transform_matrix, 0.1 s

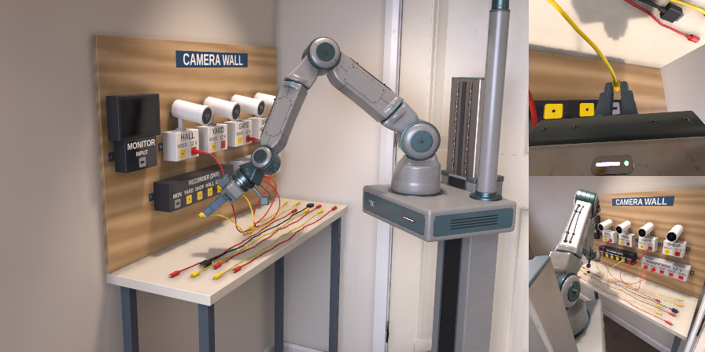R 679 -123 131, 70 -27 -67, 35 93 0, 11. Base. Camera 1076 1418 542, -34 -92 -19, -94 35 0
matrix: -0.623 0.355 0.697 0.679 0.236 0.935 -0.265 -0.123 -0.746 -0.001 -0.666 0.131; gripper: 0.011
base: 0.000 0.000 0.000

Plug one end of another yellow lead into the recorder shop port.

matrix: -0.576 0.504 0.643 0.664 0.337 0.863 -0.376 -0.140 -0.745 0.000 -0.667 0.143; gripper: 0.000
base: 0.000 0.000 -0.001
